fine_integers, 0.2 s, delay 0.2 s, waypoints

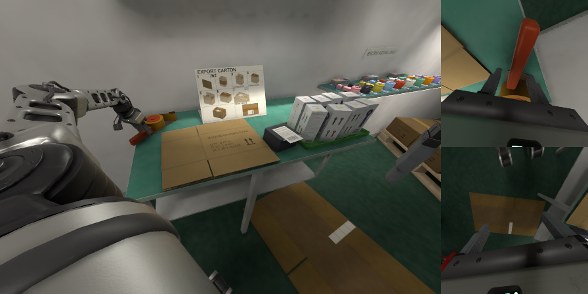R 389 -106 283, 0 0 -100, 0 100 0, 110. L 310 764 43, 32 12 -94, -34 94 0, 54. Base. Head 42 40. Camera 103 57 461, 57 51 -64, 67 -74 0
38944,-10574,28294,-9,-31416,2,11000,30969,76374,4300,-4877,27540,845,5360,0,0,0,7324,6996

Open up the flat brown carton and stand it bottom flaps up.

39037,-10541,28246,-7,-31419,0,11000,30241,75988,7100,-2952,28098,783,5360,-90,-5,5,7295,6986
